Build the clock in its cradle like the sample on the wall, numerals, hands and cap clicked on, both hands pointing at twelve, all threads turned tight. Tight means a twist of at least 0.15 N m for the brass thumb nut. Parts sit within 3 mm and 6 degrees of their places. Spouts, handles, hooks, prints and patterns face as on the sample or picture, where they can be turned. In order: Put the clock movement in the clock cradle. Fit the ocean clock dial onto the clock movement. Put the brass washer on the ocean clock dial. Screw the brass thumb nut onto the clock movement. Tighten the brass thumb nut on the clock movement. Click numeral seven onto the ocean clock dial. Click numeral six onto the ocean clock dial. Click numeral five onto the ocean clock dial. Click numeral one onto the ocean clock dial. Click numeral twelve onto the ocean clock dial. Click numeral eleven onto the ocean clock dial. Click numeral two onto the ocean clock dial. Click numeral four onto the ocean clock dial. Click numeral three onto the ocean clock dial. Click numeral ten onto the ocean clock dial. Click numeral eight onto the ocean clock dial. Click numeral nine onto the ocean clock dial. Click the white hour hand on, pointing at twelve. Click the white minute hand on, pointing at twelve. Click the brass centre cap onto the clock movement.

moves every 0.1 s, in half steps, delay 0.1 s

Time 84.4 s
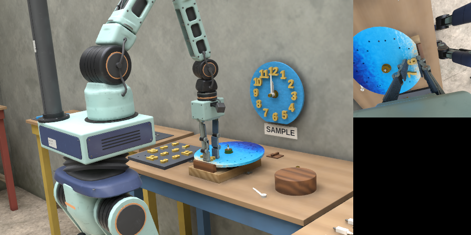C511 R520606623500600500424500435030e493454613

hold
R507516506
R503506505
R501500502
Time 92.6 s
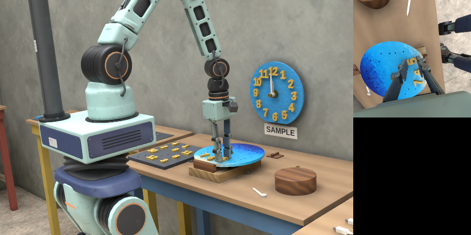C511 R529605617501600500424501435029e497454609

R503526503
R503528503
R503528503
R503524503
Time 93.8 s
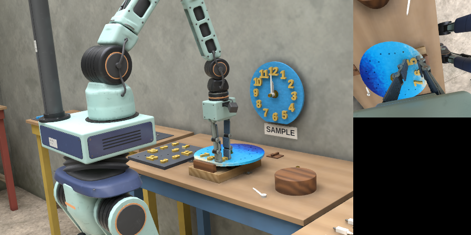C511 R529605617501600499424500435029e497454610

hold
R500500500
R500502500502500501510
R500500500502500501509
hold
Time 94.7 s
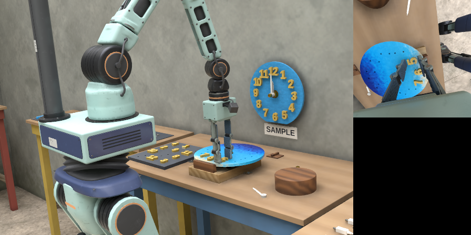C511 R529605617501600500424501435039e497454609

R492442521e448466491
R486432542498500499500e437464496
R474452576e442482521
R466480605
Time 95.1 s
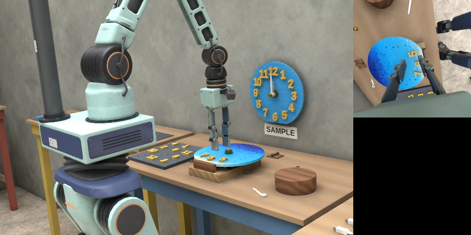C511 R528594622501600500424501435041e487447607

R461498622
R459502626
R459502621
R459500619
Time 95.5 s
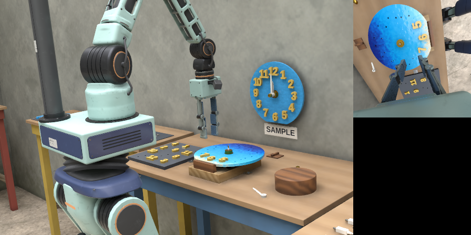C511 R520591647501600499424500435041e478450619

R459500619
R459502619
R459502621
R460504617501500502500
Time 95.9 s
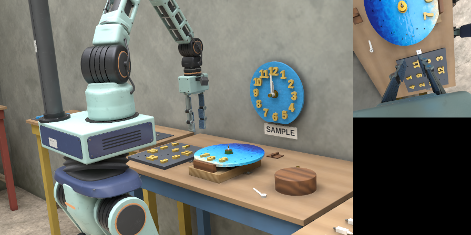C511 R511591674501600499424500435041e471456631

R463520614
R466540603
R476564570
R487578538
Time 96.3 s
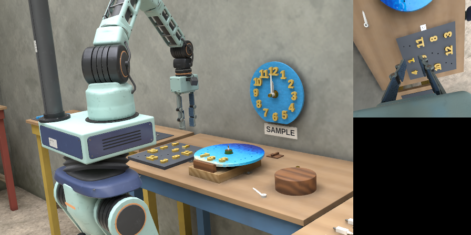C511 R503595698500600498424499435041e467469644

R498562514
R501538502
R501518498
R501508498
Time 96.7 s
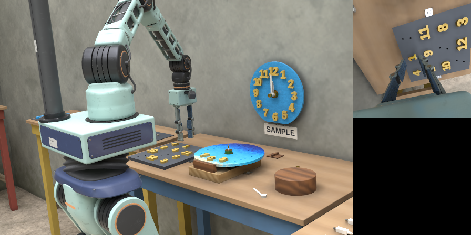C511 R501609703500600499424499435041e468479650

hold
hold
hold
R501516498
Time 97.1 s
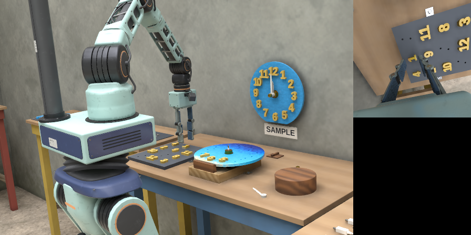C511 R501610703500600499424499435041e468479650

R501530498
R500532500502500501500
R501520502
R501512498
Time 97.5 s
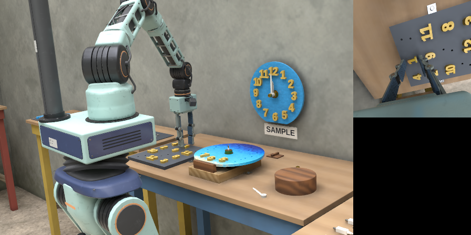C511 R501615703500600500424500435041e469482651

hold
hold
R500500500500500500460
hold
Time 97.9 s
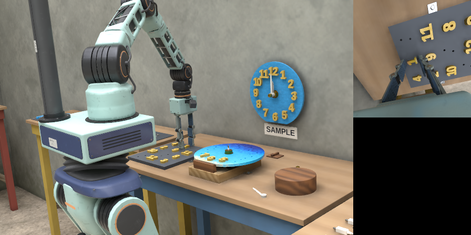C511 R501616703500600500424500435041e469483652

hold
hold
hold
hold
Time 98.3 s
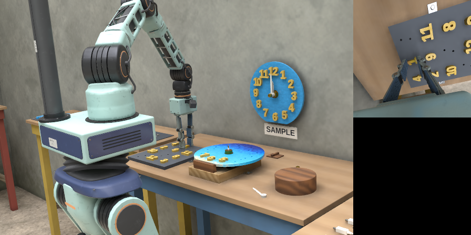C511 R501616703500600500424500435030e469483652

hold
hold
R500482500
R502460499
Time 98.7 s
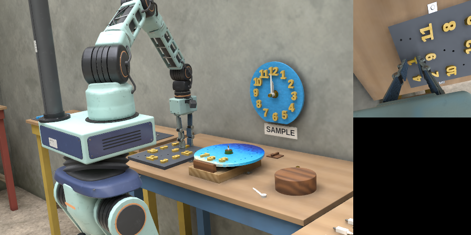C511 R501616703499600500424500435029e469483652

R509428490
R521410479
R545424453
R569452426
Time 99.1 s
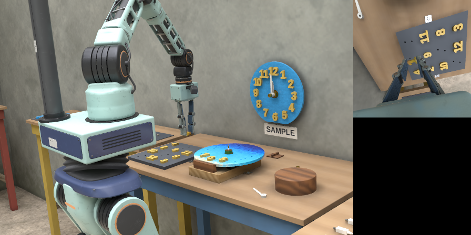C511 R505600700500600501424501435029e468473646

R581480413
R587496407
R588502405
R587504407
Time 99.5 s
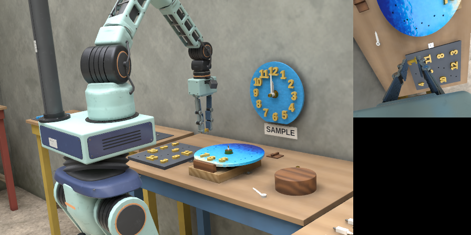C511 R523596680499600501424500435029e478465637

R585504408
R585504408501500498500
R587502409
R585502408
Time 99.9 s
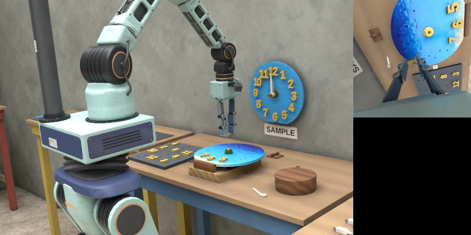C511 R541597659500600501424501435029e490463628

R576508418
R561514432
R537520459
R515522484
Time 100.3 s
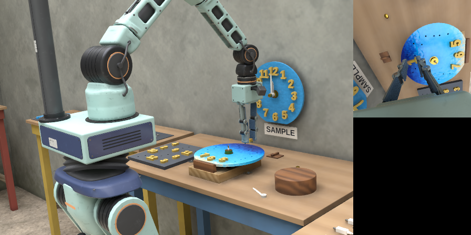C511 R555598643500600501424500435029e501464620

R503516497
R502508501
R500502500
hold
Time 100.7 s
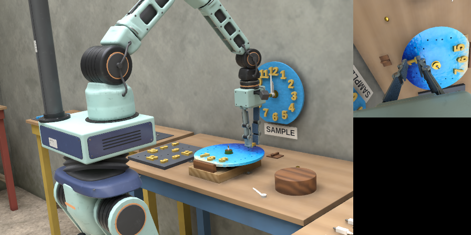C511 R557602641500600501424501435029e503466620

hold
R500500500
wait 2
R500504500
R502510501
R502512501
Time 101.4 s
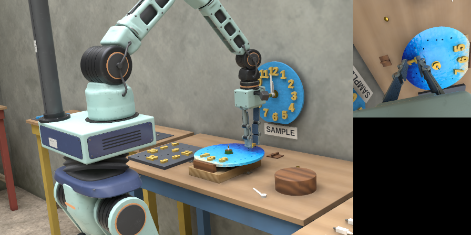C511 R557603641500600501424501435029e503467620

R500510500
R499510498
R497514497
R495518496
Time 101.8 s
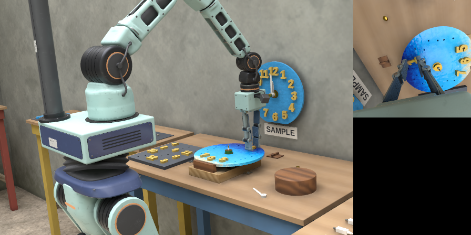C511 R557605641500600501424501435029e504468620

R495522496
R493528494
R493530494
hold
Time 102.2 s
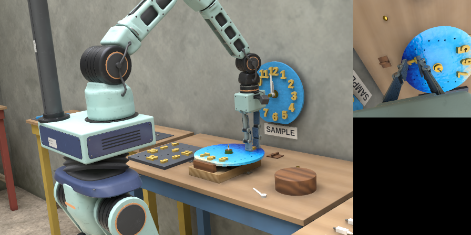C511 R557605641501600502424502435029e505468620

hold
R493518496
R495508496
R498502499
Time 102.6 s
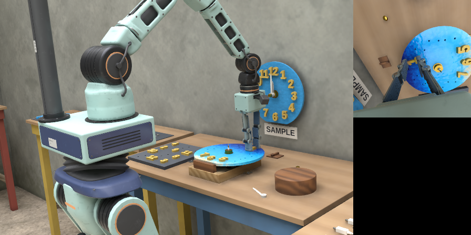C511 R557605641501600502424502435029e505468620

R500498500
R500496500498500501500
hold
hold
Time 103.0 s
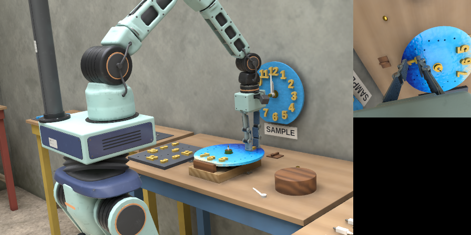C511 R557605641501600501424501435029e504468620

R500498500499500502510
R500498500499500502509
hold
hold
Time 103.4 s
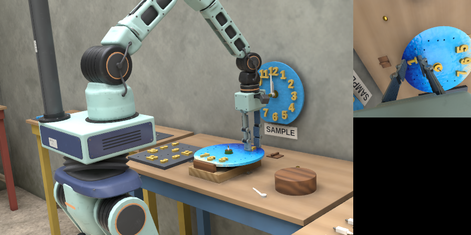C511 R557605641500600501424501435038e504468620

R500500500498500499503
R500486500
R498468501
R484446506e476464483
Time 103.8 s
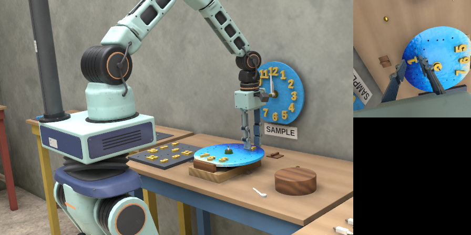C511 R557603641501600500424501435041e504468620

R465436513e459452482
R435452523e447456497
R407478533
R390494541
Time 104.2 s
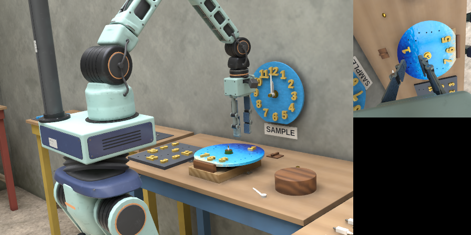C511 R547592645501600501424501435041e495458618

R386498542
R388500541
R388500541
R390500541
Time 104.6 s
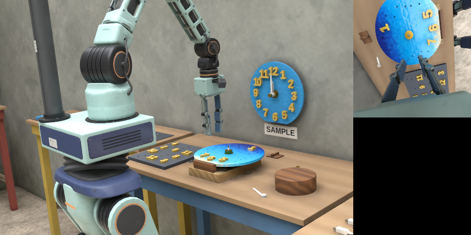C511 R522591654501600501424501435041e481453621

R386500542499500502500
R386500540
R388500541
R388500541
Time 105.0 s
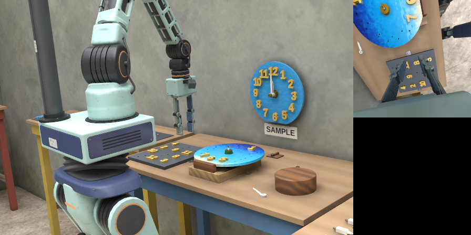C511 R498591664501600500424501435041e467450624

R391504539
R398524537
R411546533
R442566521
